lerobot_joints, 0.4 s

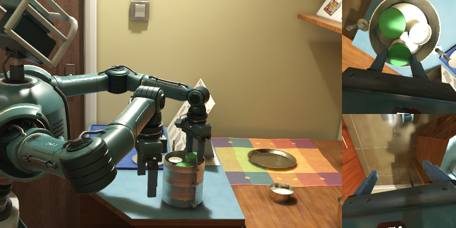R joints 121 68 -101 128 -70 97 -120, 332 -259 275, 1 1 -100, 0 100 1, 110. L joints 93 20 -97 60 96 -87 56, 591 141 161, 0 0 -100, -28 96 0, 54. Torso joints 376. Base. Camera 91 -1306 797, 26 92 -31, 97 -26 5
{"right_j1.pos": 121.4, "right_j2.pos": 67.8, "right_j3.pos": -101.0, "right_j4.pos": 127.8, "right_j5.pos": -69.6, "right_j6.pos": 96.7, "right_j7.pos": -119.9, "right_grip.pos": 100, "left_j1.pos": 93.4, "left_j2.pos": 20.1, "left_j3.pos": -97.2, "left_j4.pos": 60.0, "left_j5.pos": 95.9, "left_j6.pos": -86.5, "left_j7.pos": 56.1, "left_grip.pos": 49, "t1.pos": 375.8, "forward.pos": 0.0, "left.pos": 0.0, "turn_left.pos": 0.0}

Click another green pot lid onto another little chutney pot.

{"right_j1.pos": 121.4, "right_j2.pos": 67.7, "right_j3.pos": -101.0, "right_j4.pos": 127.6, "right_j5.pos": -69.6, "right_j6.pos": 96.7, "right_j7.pos": -120.0, "right_grip.pos": 100, "left_j1.pos": 92.2, "left_j2.pos": 19.7, "left_j3.pos": -99.9, "left_j4.pos": 59.6, "left_j5.pos": 96.6, "left_j6.pos": -83.3, "left_j7.pos": 55.8, "left_grip.pos": 40, "t1.pos": 375.4, "forward.pos": -0.2, "left.pos": 0.2, "turn_left.pos": 0.0}
